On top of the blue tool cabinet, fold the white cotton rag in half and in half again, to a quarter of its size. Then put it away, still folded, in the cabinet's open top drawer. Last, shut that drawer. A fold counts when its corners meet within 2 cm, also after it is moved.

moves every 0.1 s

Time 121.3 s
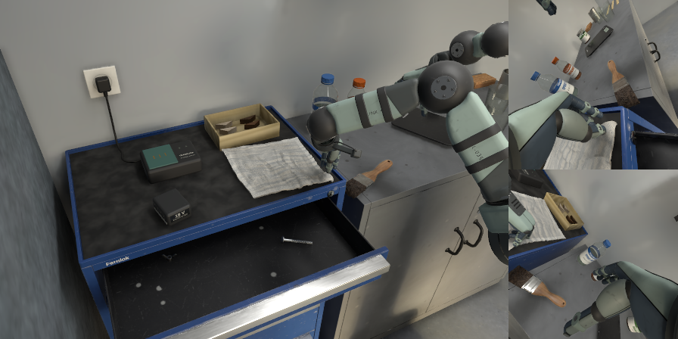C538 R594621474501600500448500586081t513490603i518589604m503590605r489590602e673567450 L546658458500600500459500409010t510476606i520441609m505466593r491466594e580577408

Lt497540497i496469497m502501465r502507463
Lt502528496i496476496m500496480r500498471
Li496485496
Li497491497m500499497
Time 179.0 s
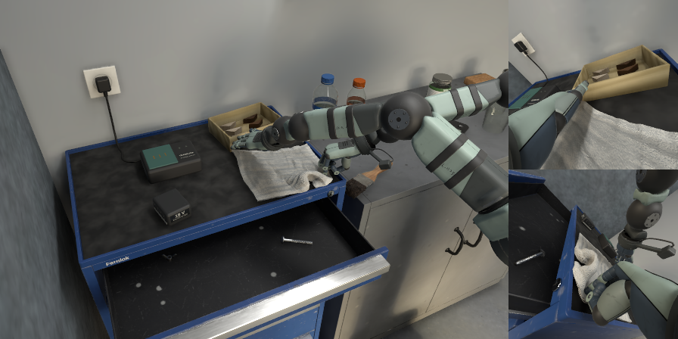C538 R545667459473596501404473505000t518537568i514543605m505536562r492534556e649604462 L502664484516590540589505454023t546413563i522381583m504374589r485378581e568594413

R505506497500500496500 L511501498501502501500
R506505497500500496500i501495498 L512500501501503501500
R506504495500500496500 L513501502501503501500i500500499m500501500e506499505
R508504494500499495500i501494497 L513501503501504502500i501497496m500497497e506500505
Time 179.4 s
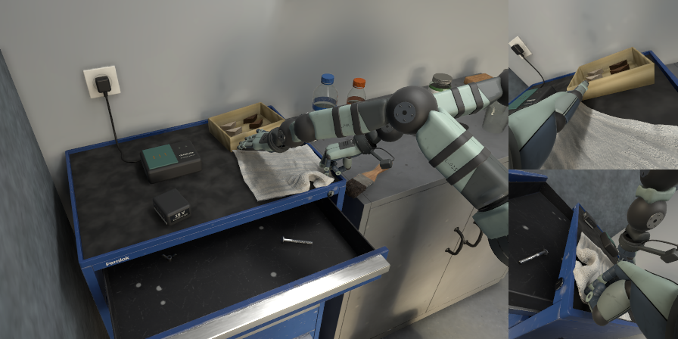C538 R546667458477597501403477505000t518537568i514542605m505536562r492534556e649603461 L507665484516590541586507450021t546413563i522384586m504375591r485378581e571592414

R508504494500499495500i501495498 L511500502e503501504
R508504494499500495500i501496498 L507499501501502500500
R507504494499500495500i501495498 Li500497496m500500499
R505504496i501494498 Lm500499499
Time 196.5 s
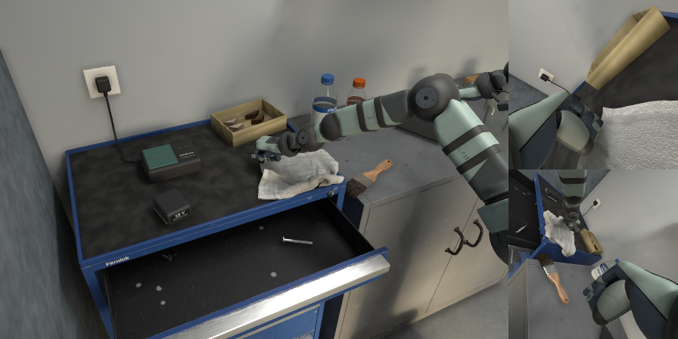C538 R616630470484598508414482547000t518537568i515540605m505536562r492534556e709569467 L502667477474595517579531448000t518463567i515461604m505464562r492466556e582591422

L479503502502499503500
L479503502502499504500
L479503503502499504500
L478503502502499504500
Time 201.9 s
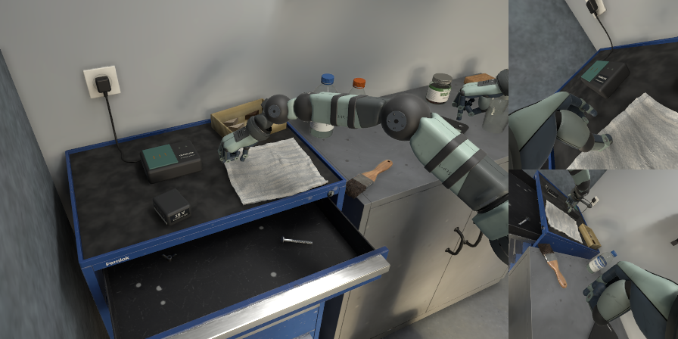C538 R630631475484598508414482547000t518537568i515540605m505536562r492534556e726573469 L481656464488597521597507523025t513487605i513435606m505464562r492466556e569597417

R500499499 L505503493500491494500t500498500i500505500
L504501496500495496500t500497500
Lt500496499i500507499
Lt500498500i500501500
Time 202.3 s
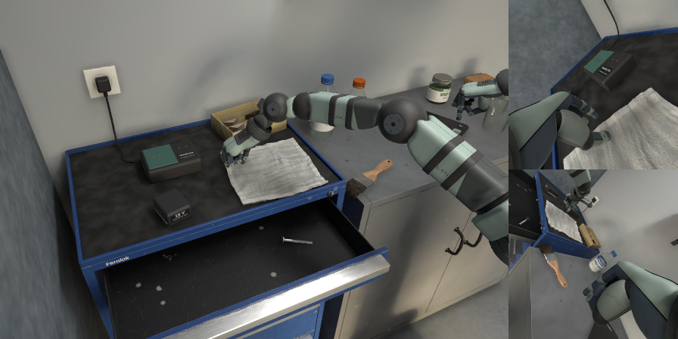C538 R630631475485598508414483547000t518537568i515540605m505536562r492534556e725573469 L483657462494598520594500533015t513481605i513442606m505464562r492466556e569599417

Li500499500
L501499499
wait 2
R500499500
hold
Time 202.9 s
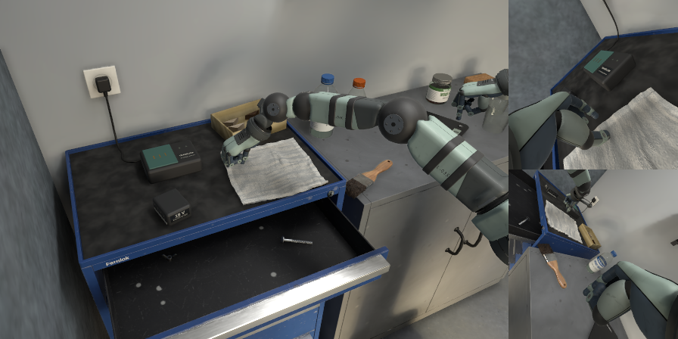C538 R629630475485598508414482547000t518537568i515540605m505536562r492534556e725573469 L483657462493598519594500533015t513480605i513441606m505464562r492466556e569599417

hold
R501500499
hold
L500503498
L497511496
L495516495
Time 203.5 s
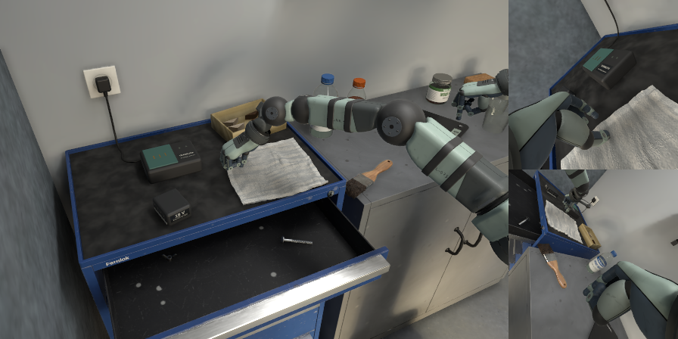C538 R630630475485598508414482547000t518537568i515540605m505536562r492534556e725573469 L481661461493598519594500533015t513480605i513441606m505464562r492466556e568600417

L495516496
L495514497
L496512497
L498508497
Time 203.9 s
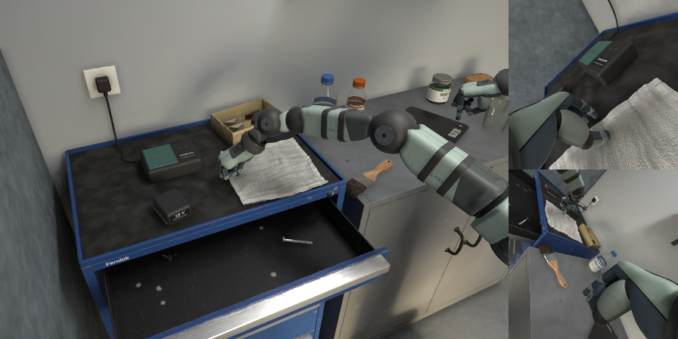C538 R629630475485598508414483547000t518537568i515540605m505536562r492534556e725573469 L479667460493598519594500533015t513480605i513441606m505464562r492466556e566605417

L500503498
hold
hold
Lt499499499
L502502499t500495500i500504500
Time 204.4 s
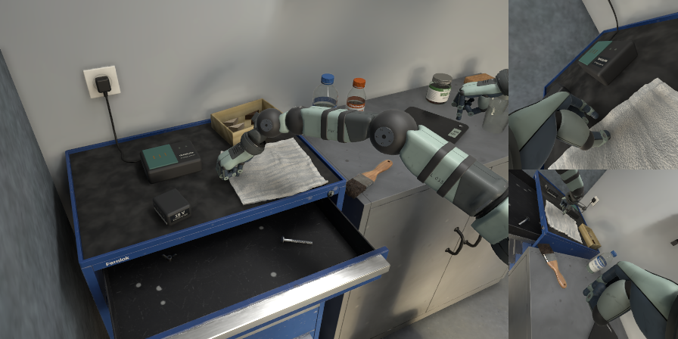C538 R630630475484598508414482547000t518537568i515540605m505536562r492534556e725573469 L479667460493598520594500533016t513481605i513441606m505464562r492466556e565606417

L503503499t500494500i500506500
L504503499i500506500
L505503500t499494500i500506500
L504503500t499494500i500506500
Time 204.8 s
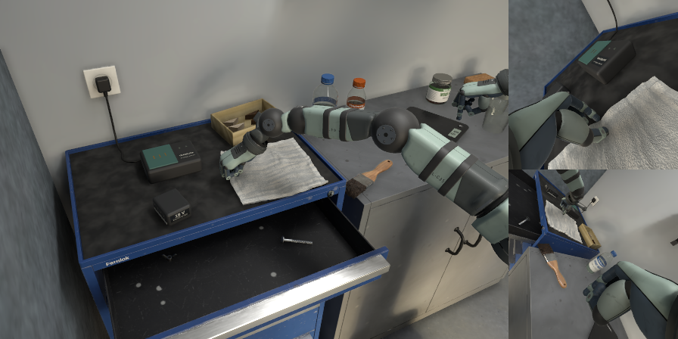C538 R630630475484598508414482547000t518537568i515540605m505536562r492534556e725573469 L480667461493598520594500533005t513474605i513449606m505464562r492466556e566605417

L504503500t499495500i501507500
L504503499t499494500i501507500
L504503499t499494500i501507499
L504503499t499494499i501507498
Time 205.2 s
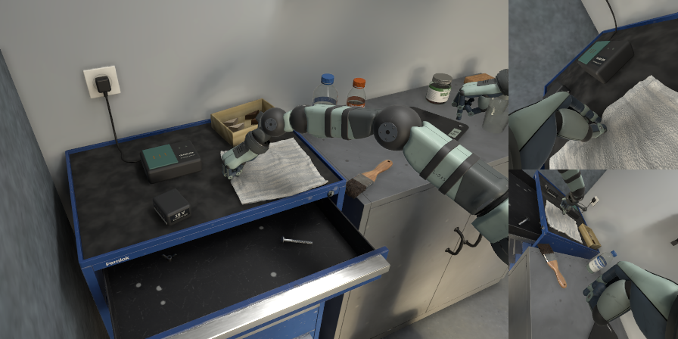C538 R630630475484598508414482547000t518537568i515540605m505536562r492534556e725573469 L482667461493598520594500533000t514469605i514454606m505464562r492466556e567603417

Lt499493500i501508498
Lt499493497i501509497
Lt501481492i504522491m500500498r500500498
Lt503470484i507532482m500500497
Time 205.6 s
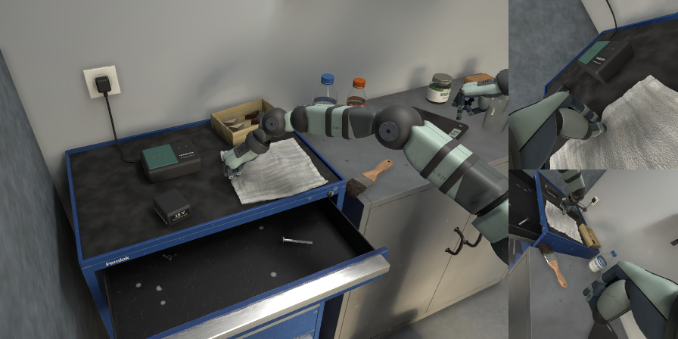C538 R630630475485598508414482547000t518537568i515540605m505536562r492534556e725573469 L482667461493598520594500533000t514468605i514455606m505464561r492466555e567603417

Lt503466482i507534480r500500497
Lm500500497
L503501500499500503500r500500498
L506495501497499509500t503467482m500500497r500500498
L509489502495499514500r500500498
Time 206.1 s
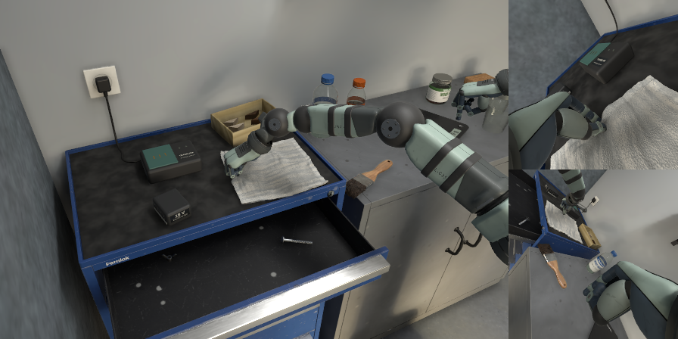C538 R629630475485598508414483547000t518537568i515540605m505536562r492534556e725573469 L482666461487598518594506533000t514468605i514455606m505464558r492466551e570602419

L511485502494500517500m500500497r500500498
L513486502494500517500r500500498
L514489502494500516500m500500498r500499498
L514492503494500516500m500499498r500499498
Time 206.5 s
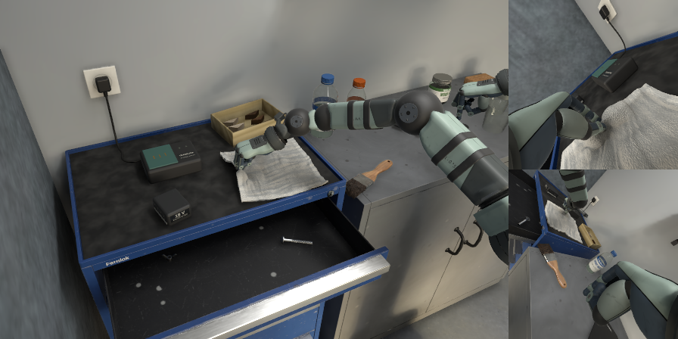C538 R630630475485598508414482547000t518537568i515540605m505536562r492534556e725573469 L487661463464593510590531532000t514467605i514455606m505464555r492466549e580599425

L514495504495500515500
L514497504495500514500r500499499e524515517
L514498504496499511500e520515514
L514499504497499509500r500499499
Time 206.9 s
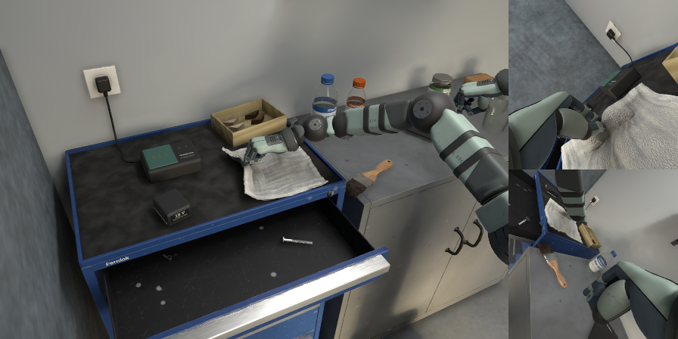C538 R629630475485598508414483547000t518537568i515540605m505536562r492534556e725573469 L491659465448585504582549529000t514467605i514455606m505463553r492465548e590603432

L514501503498500506500
L514502503499500504500e506506504
L514502504499500503500e502505502
L514502504e501503501
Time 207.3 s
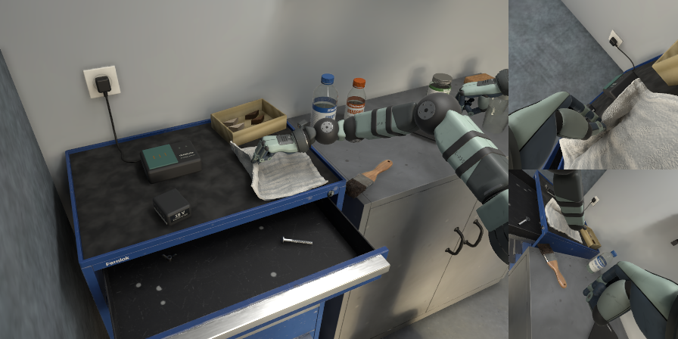C538 R630631475485598508414482547000t518537568i515540605m505536562r492534556e725573469 L497660467441580501577557528000t514467605i514455606m505463553r492464547e594605434

L515502504e502500500
L516501504500500499500e501498499
L517501504501500498500e501497499
L519502505501500497500e501497499
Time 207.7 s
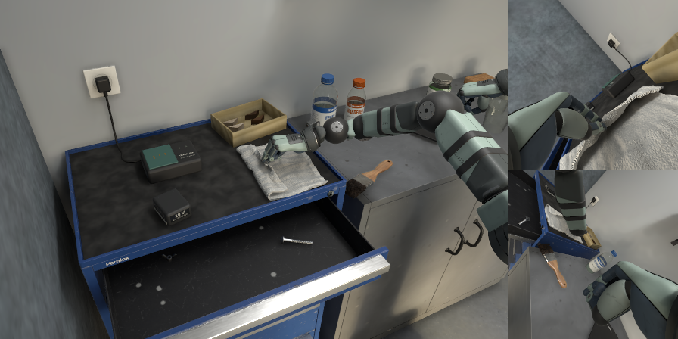C538 R630631475485598508414483547000t518537568i515540605m505536562r492534556e725573469 L505661469441581501578556528000t514467605i514455606m505463553r492464547e595604433

L521502506501500496500e502495498
L523501507502500494500e502493498
L525501508503500492500e501491497
L526501508504500491500e502491498
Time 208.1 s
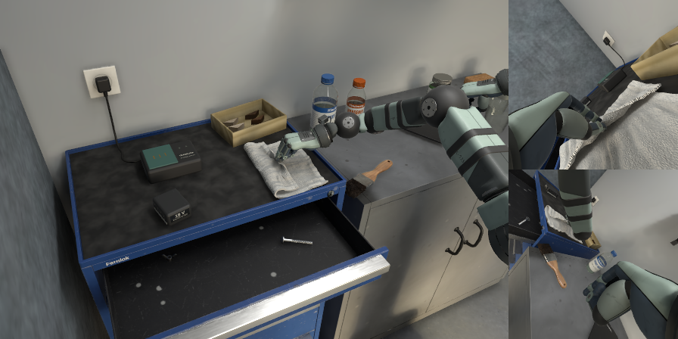C538 R630630475484598508414482547000t518537568i515540605m505536562r492534556e725573469 L515662473448585504582549529000t514467605i514455606m505463553r492464547e596600432

L527501508503500491500e505491497
L527501508503500491500
L525501507503500491500
L523501507503500492500
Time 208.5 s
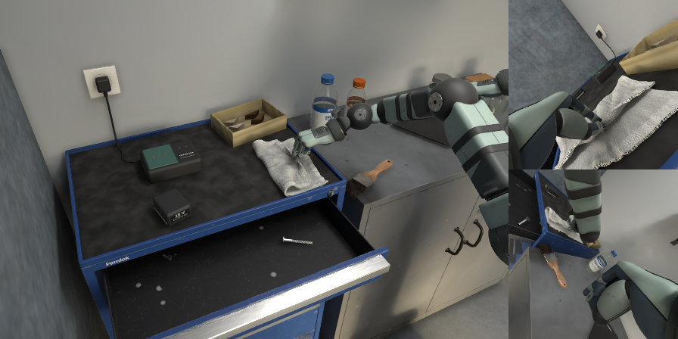C538 R630630475485598508414482547000t518537568i515540605m505536562r492534556e725573469 L527662477460591508588536531000t514467605i514455606m505463553r492464547e598595431

L520501506503500492500
L515501504502500494500
L507500501501500497500
L502500499
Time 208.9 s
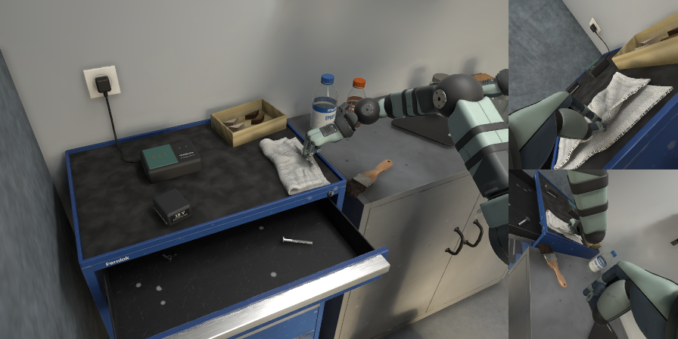C538 R630630475484598508414482547000t518537568i515540605m505536562r492534556e725573469 L533663479468594510591528532000t514467605i514455606m505463553r492464547e599593430

hold
hold
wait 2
L498500498
hold
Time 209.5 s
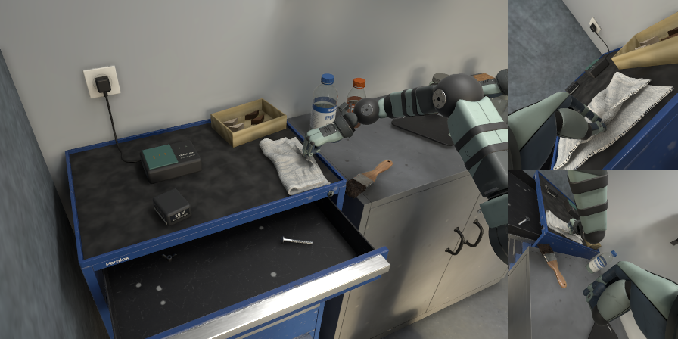C538 R630630475484598508414482547000t518537568i515540605m505536562r492534556e725573469 L533663479468594510591528532000t514467605i514455606m505463553r492464547e599593430

hold
hold
L505499499
L510499499
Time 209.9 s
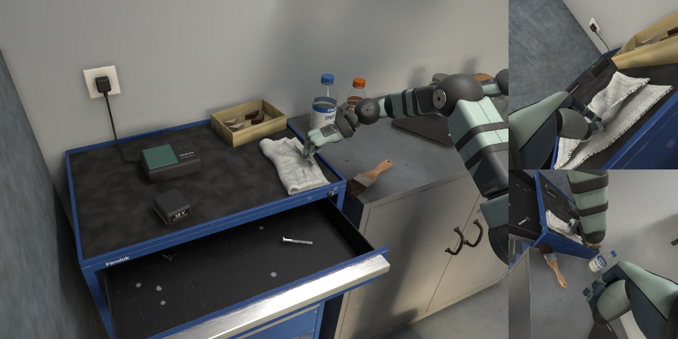C538 R630630475485598508414482547000t518537568i515540605m505536562r492534556e725573469 L534663479468594510591528532000t514467605i514455606m505463553r492464547e599593430

L512499499
L511500500
L507500499
hold
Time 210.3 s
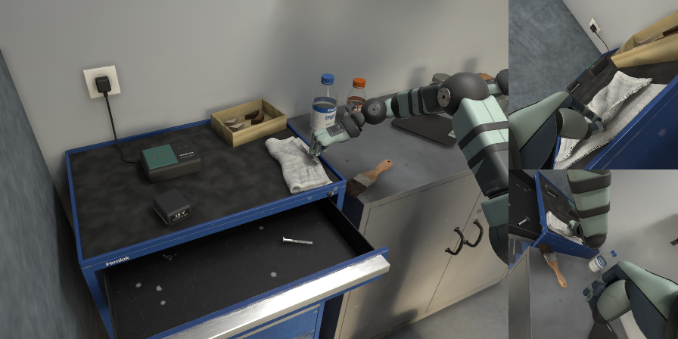C538 R630630475484598508414482547000t518537568i515540605m505536562r492534556e725573469 L538663480468594511591528532000t514467605i514455606m505463553r492464547e601592430

hold
hold
hold
L502499499
L503499500
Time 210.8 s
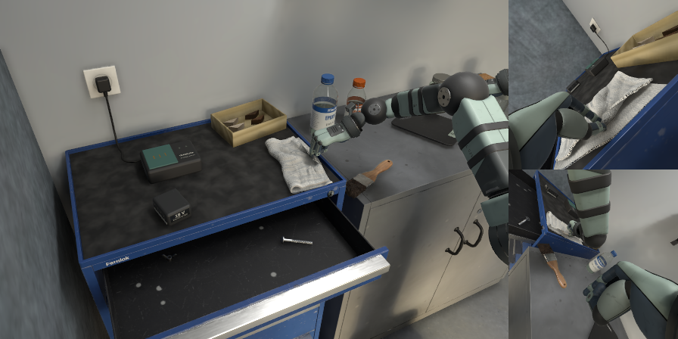C538 R630630475485598508414482547000t518537568i515540605m505536562r492534556e725573469 L538663480468594510591528532000t514467605i514455606m505463553r492464547e601592430

L504499500
L504499499
L503499499
L503499499
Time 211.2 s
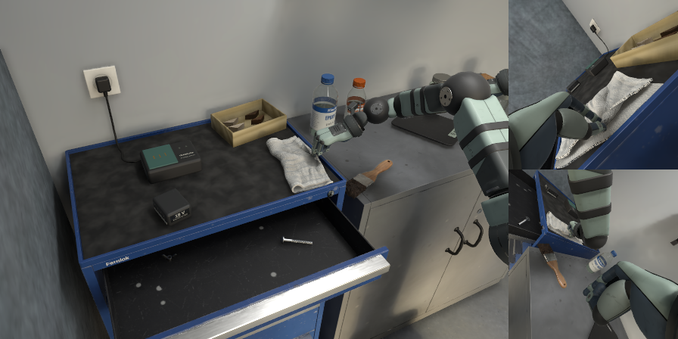C538 R630630475484598508414482547000t518537568i515540605m505536562r492534556e725573469 L540663480468594511591528532000t514467605i514455606m505463553r492464547e602592430

L504500499
L503499499
L502499498
hold
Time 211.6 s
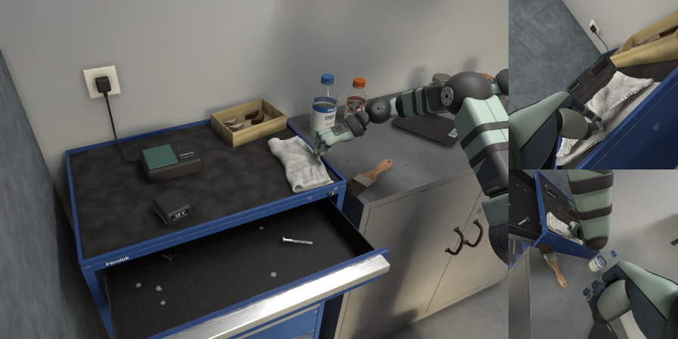C538 R630630475484598508414482547000t518537568i515540605m505536562r492534556e725573469 L541663480468594510591528532000t514467605i514455606m505463553r492464547e603592430

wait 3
L500499499t502471485i506530483r500500501
L501498499t500488494i502512494m500501504r500501504
L502497499t499509499i499490499m500500505r500502506
L503494499500501500500t499516500i499481500m500502507r500501505e497499499
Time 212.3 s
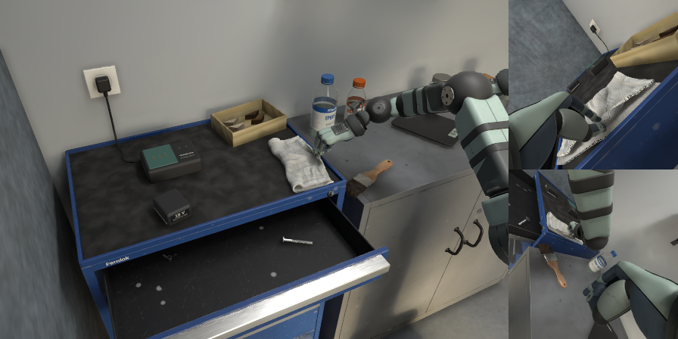C538 R630630475484598508414482547000t518537568i515540605m505536562r492534556e725573469 L541663480468594510591527532000t514468604i513453605m505463556r492465550e603591430

L504488499498507499500t499519500i499481499m500500502r500501505e494490494
L503483499496513499500t500511500i500489500m500500502e492482487
L501484496494516499500i500498500m500500502e492479484
L500487493494517499500m500500503
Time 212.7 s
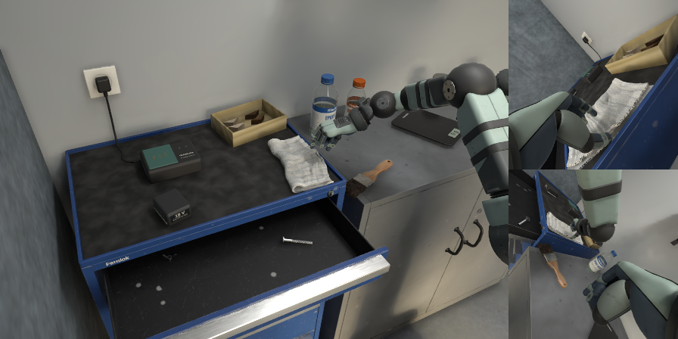C538 R630631475485598508414482547000t518537568i515540605m505536562r492534556e725573469 L543657480470595510595528515022t513485604i513436605m505464560r492466555e600584425

L498491491494517499500t500499500
L496495489494516499500t500499500
L495496488494516499500
L494497488494517499500
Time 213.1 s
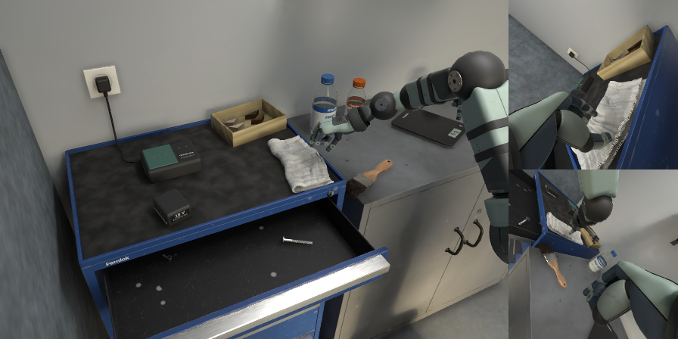C538 R630630475484598508414482547000t518537568i515540605m505536562r492534556e725573469 L541654476474596508596527489021t513484604i513437606m505464562r492466555e597576417

L495497488494517499500
L495496487494516499500
L496496487495516499500
L496497488495516499500
